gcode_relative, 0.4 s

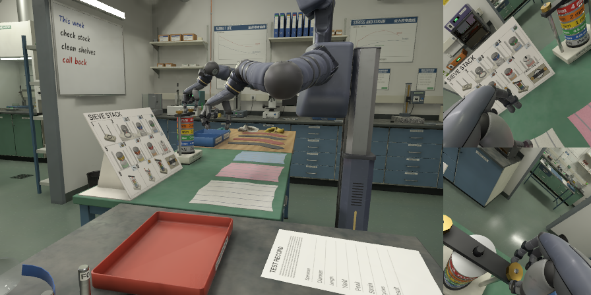R 652 -129 1072, 0 1 -100, 100 -1 0, 13, tips 7 27 125, 21 64 126, 6 45 70, -10 42 62, -22 41 56. L 409 249 1032, 0 0 -100, -100 1 0, 55, tips 15 -12 124, 24 -82 126, 6 -82 125, -10 -41 66, -22 -39 59. Base. Camera 118 1311 1150, 25 -95 -18, -97 -25 1

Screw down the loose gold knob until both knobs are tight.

T1 G91 G1 X0.0 Y0.0 Z0.0 A0.0 B0.0 C0.0 S15.5
T1 M100 (thumb) -0.7 -14.9 2.2
T1 M100 (index) -3.7 15.0 3.0
T2 G91 G1 X0.0 Y0.0 Z0.0 A0.0 B0.0 C0.0 S55.3
